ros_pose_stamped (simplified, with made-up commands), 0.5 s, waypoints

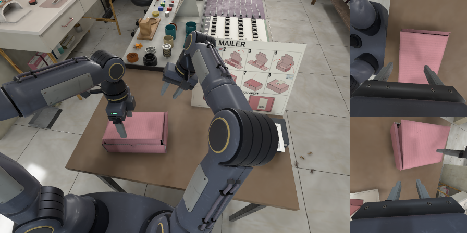R 501 -94 159, -5 44 -90, -12 89 44, 40. L 359 31 144, -16 -2 -99, 98 13 -16, 85. Base. Camera 49 -205 677, 56 12 -82, 16 -99 -3
right_pose: {position: {x: 0.5013, y: -0.0939, z: 0.1587}, orientation: {x: 0.066, y: -0.972, z: -0.226, w: 0.012}}
right_gripper: {position: 0.0400}
left_pose: {position: {x: 0.3591, y: 0.0312, z: 0.1435}, orientation: {x: -0.656, y: -0.751, z: 0.059, w: 0.053}}
left_gripper: {position: 0.0846}
base: {forward: 0.0000, left: 0.0000, turn_left: 0.000}

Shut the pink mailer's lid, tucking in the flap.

right_pose: {position: {x: 0.5012, y: -0.0930, z: 0.1582}, orientation: {x: 0.066, y: -0.972, z: -0.226, w: 0.013}}
left_pose: {position: {x: 0.3338, y: 0.0287, z: 0.1269}, orientation: {x: -0.656, y: -0.751, z: 0.058, w: 0.053}}
left_gripper: {position: 0.0845}
